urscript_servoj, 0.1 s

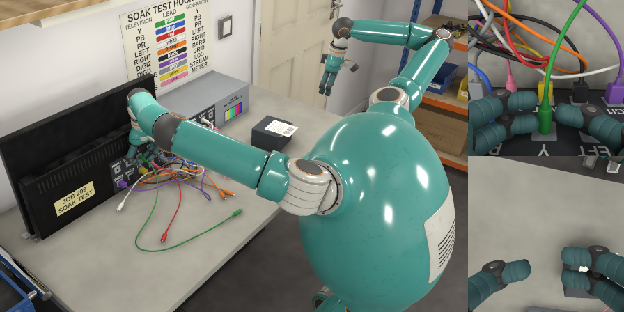R joints 100 118 -69 126 112 -87 -72, 344 -400 1052, 10 2 -99, -25 97 -1, 26, tips 0 -22 130, 12 21 131, -12 21 130. L joints 115 46 -104 57 113 -71 -61, 658 197 930, 11 -2 -99, 3 100 -2, 14, tips 0 17 130, 12 -16 131, -12 -13 130. Torso joints 443. Base. Camera -318 931 1785, 52 -63 -57, -77 -64 1
servoj([1.7513, 2.0671, -1.1958, 2.1945, 1.9509, -1.5204, -1.2516]) # right
rq_move(202) # right
set_thumb([0.000, -0.022, 0.130]) # right
set_index([0.012, 0.021, 0.131]) # right
set_middle([-0.012, 0.021, 0.130]) # right
servoj([1.9998, 0.8009, -1.8125, 0.9913, 1.9790, -1.2408, -1.0664]) # left
rq_move(226) # left
set_thumb([0.000, 0.017, 0.130]) # left
set_index([0.012, -0.016, 0.131]) # left
set_middle([-0.012, -0.013, 0.130]) # left
set_torso([0.443])
set_base([0.000, 0.000, 0.0000])

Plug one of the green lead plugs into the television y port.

servoj([1.7509, 2.0666, -1.1964, 2.1933, 1.9506, -1.5201, -1.2527]) # right
set_index([0.012, 0.021, 0.130]) # right
servoj([1.9989, 0.7965, -1.8125, 0.9857, 1.9799, -1.2426, -1.0673]) # left
rq_move(215) # left
set_thumb([0.000, 0.019, 0.130]) # left
set_index([0.012, -0.018, 0.131]) # left
set_middle([-0.012, -0.020, 0.132]) # left
set_base([0.000, 0.000, -0.0003])
